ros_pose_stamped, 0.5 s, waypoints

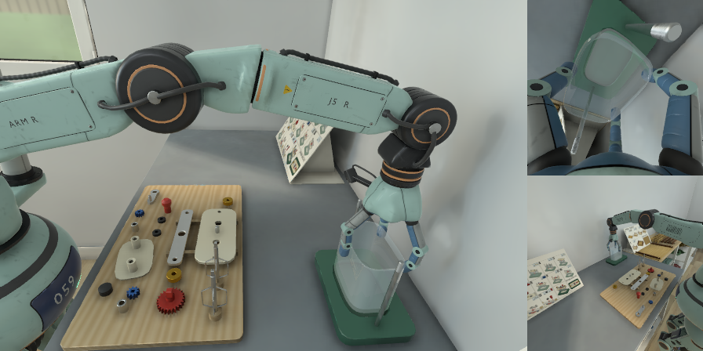R 705 -47 124, 3 0 -100, 100 2 3, 95, tips 0 -66 146, 43 26 147, -43 26 147. Base. Camera 441 -415 492, 9 86 -49, 100 -8 4
pose: {position: {x: 0.7046, y: -0.0469, z: 0.1244}, orientation: {x: 0.702, y: 0.712, z: 0.011, w: 0.012}}
gripper: {position: 0.0949}
thumb: {thumb_x: 0.0000, thumb_y: -0.0660, thumb_z: 0.1462}
index: {index_x: 0.0427, index_y: 0.0258, index_z: 0.1468}
middle: {middle_x: -0.0430, middle_y: 0.0261, middle_z: 0.1467}
base: {forward: 0.0000, left: 0.0000, turn_left: 0.000}

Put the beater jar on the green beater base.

pose: {position: {x: 0.7049, y: -0.0472, z: 0.1152}, orientation: {x: 0.702, y: 0.712, z: 0.010, w: 0.012}}
gripper: {position: 0.0795}
thumb: {thumb_x: -0.0010, thumb_y: -0.0447, thumb_z: 0.1471}
index: {index_x: 0.0314, index_y: 0.0091, index_z: 0.1438}
middle: {middle_x: -0.0289, middle_y: 0.0086, middle_z: 0.1429}
base: {forward: -0.0001, left: 0.0000, turn_left: 0.000}
